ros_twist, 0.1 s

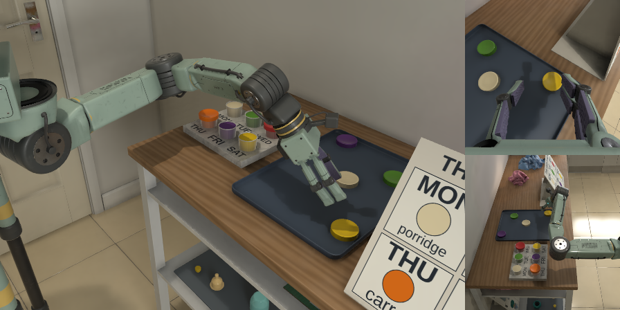R 766 -276 101, 49 -37 -79, -60 -80 0, 68. Base. Camera 293 -852 629, 33 77 -54, 92 -40 0

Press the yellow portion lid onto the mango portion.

twist: {linear: {x: 0.021, y: -0.107, z: -0.098}, angular: {x: 0.01, y: -0.03, z: -0.30}}
gripper: {position: 0.068}
cmd_vel: {linear: {x: 0.000, y: 0.000}, angular: {z: 0.00}}
